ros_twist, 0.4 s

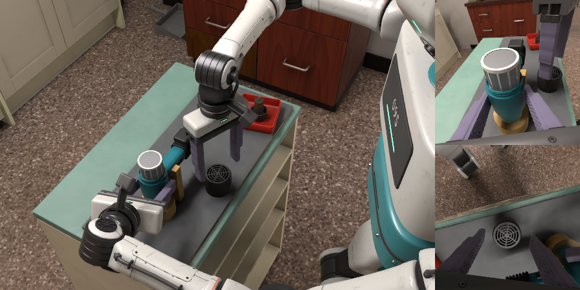R 439 -126 874, 1 4 -100, 73 69 3, 83. L 562 -54 885, -10 -85 -51, -99 12 0, 59. Base. Camera 333 553 1721, 10 -65 -75, -99 -12 -3

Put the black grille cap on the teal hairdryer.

right_twist: {linear: {x: 0.000, y: 0.000, z: -0.027}, angular: {x: -0.08, y: 0.02, z: 0.12}}
right_gripper: {position: 0.083}
left_twist: {linear: {x: 0.000, y: 0.000, z: 0.000}, angular: {x: 0.00, y: 0.00, z: 0.00}}
left_gripper: {position: 0.049}
cmd_vel: {linear: {x: 0.000, y: 0.000}, angular: {z: 0.000}}
